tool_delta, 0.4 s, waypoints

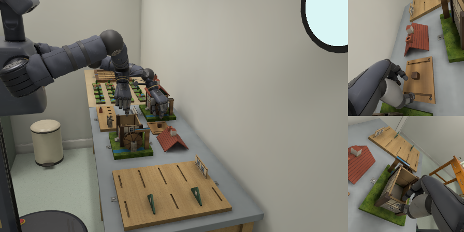R -192 516 1234, 0 100 -4, 23 -4 -97, 1, tips 15 35 125, 16 59 126, 6 44 69, -10 40 62, -21 40 56. L -50 587 1394, 0 100 0, -74 0 67, 20, tips 15 -22 124, 16 -72 126, 7 -44 74, -10 -40 66, -21 -39 59. Base. Camera 1499, 2 39 92, 100 -6 0

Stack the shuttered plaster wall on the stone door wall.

R520527482500501487508t500494499i499506499m500500503r500500503l500500503 L500500500500500500499t500500500i500500500m500500500r500500500l500500500 B500500500
